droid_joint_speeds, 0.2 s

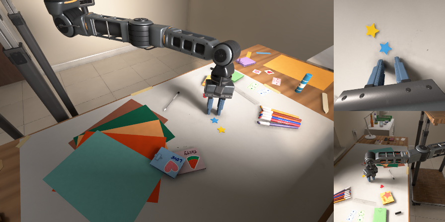R joints 53 89 83 23 88 86 56, 617 -712 14, -12 -13 -98, -75 67 0, 28. Torso joints 89. Camera 216 -990 468, 38 60 -71, 83 -56 -2

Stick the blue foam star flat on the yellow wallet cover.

[-0.05, 0.05, 0.01, 0.13, 0.01, 0.01, -0.17, 0.87, 0.000]
